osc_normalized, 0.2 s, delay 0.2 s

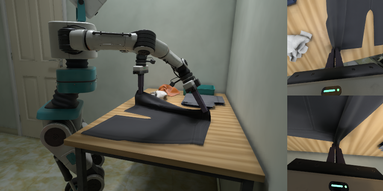R 684 -245 840, 44 -32 -84, 59 81 0, 4. L 408 71 875, 0 -1 -100, -59 -81 0, 4. Base. Camera 191 -1105 1120, 19 96 -22, 98 -19 2

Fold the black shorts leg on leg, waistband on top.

[-0.033, -0.041, 0.061, 0.000, 0.000, 0.000, 0.97, -0.057, -0.078, 0.116, 0.000, 0.000, 0.000, 1.00, 0.000, 0.000, 0.000]
